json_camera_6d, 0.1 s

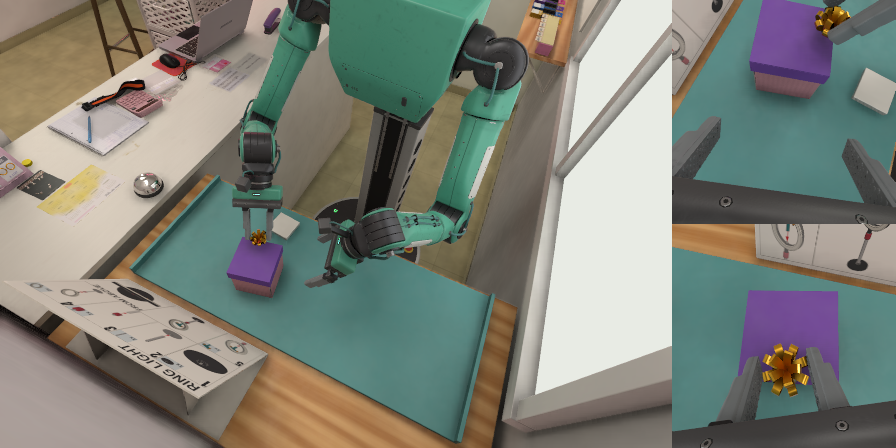R -189 26 875, -6 95 31, -100 -4 -6, 40. L -43 83 826, -63 34 70, 21 -79 57, 110. Base. Camera 900, 6 -57 -82
{"right": {"position": [-0.189, 0.026, 0.875], "rotation": [0.039, 0.309, -0.950, -0.998, -0.043, -0.055], "gripper": 0.040}, "left": {"position": [-0.043, 0.083, 0.826], "rotation": [-0.745, -0.508, -0.432, 0.210, -0.793, 0.572], "gripper": 0.110}, "base": [0.000, 0.000, 0.000]}

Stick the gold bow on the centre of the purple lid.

{"right": {"position": [-0.200, 0.056, 0.859], "rotation": [0.040, 0.306, -0.951, -0.998, -0.042, -0.056], "gripper": 0.040}, "left": {"position": [-0.042, 0.084, 0.826], "rotation": [-0.745, -0.509, -0.432, 0.210, -0.793, 0.572], "gripper": 0.110}, "base": [0.000, 0.000, 0.000]}
